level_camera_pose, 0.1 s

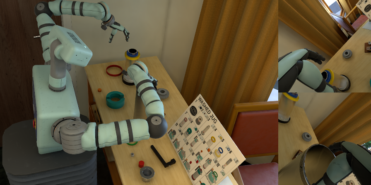R 110 992 1129, 0 100 -1, 68 1 73, 81, tips 13 -15 101, 18 95 100, 4 94 104. L -44 892 1413, 0 100 0, -95 0 -31, 81, tips 13 8 104, 18 -86 105, 3 -87 105. Base. Camera 1290, 5 67 74, 100 -7 0
R527748532500600499568501573081t500500500i500500500m500500500 L489723603500600500405500469081t500500500i500500500m500500500 B500500500

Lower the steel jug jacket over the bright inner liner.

R536740527500600499576501565081t500529504i498479505m501483502
